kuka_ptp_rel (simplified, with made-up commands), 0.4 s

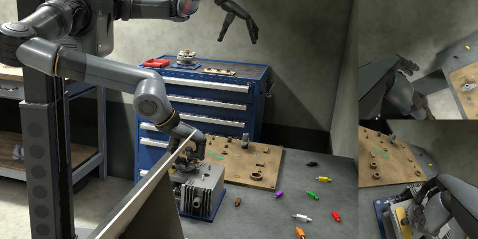R joints -19 80 3 103 98 -41 -30, 479 -483 89, 4 4 -100, 89 44 5, 0, tips 17 35 107, 25 57 109, 6 44 71, -13 40 63. L joints 80 39 -56 104 54 -96 73, 606 -12 363, 0 0 -100, -100 0 0, 96, tips 17 13 122, 29 -106 123, 6 -107 125, -18 -107 121. Torso joints 745. Base. Camera 523 -1417 522, -7 95 -32, 99 9 4

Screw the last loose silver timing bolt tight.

R: PTP_REL {A1 -5.76, A2 -7.80, A3 0.20, A4 9.19, A5 -45.54, A6 0.26, A7 54.99}
R: SET_thumb({thumb_x -0.4, thumb_y 3.2, thumb_z -1.6})
R: SET_index({index_x -1.0, index_y -4.2, index_z -1.7})
R: SET_middle({middle_x 0.0, middle_y 0.1, middle_z -4.0})
R: SET_ring({ring_x -0.1, ring_y 0.0, ring_z -3.6})
L: PTP_REL {A1 -0.09, A2 -0.02, A3 -0.09, A4 -0.05, A5 -0.09, A6 0.12, A7 0.00}
SET_torso({t1 1.0})
